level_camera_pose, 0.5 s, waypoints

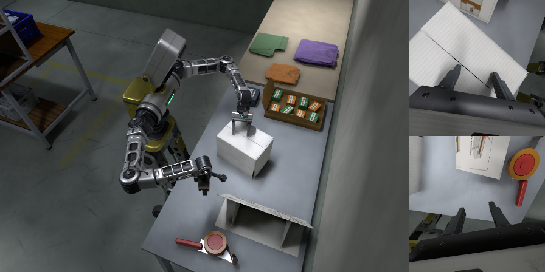R -44 1162 643, 0 100 7, -6 7 -100, 54. L 149 1202 994, -9 88 -47, -98 1 20, 70. Base. Camera 1411, -3 77 63, 100 4 0
R489790411500600507494507400054 L537801499491588453402501520070 B500500500

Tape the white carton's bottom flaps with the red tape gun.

R479809377477597508479503402065 L537803499491588454402500520070
